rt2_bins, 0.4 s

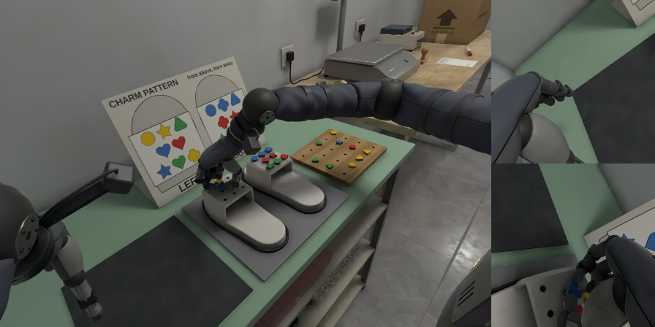R 580 55 81, 2 1 -100, 69 72 2, 7, tips 18 31 106, 18 61 108, 6 44 67, -10 41 60, -22 41 54. L 482 356 174, 0 0 -100, -100 -2 0, 96, tips 15 12 123, 21 -103 125, 4 -106 126, -13 -107 121, -28 -104 102. Camera 158 303 491, 64 -50 -58, -67 -74 -10

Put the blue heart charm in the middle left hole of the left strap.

0 128 128 124 128 128 128 243 128 128 128 128 128 128 128 128 128 128 128 128 128 128 128 128 128 128 128 128 128 0 128 128 128 128 128 128 128 128 128 128 128 128 128 128 128
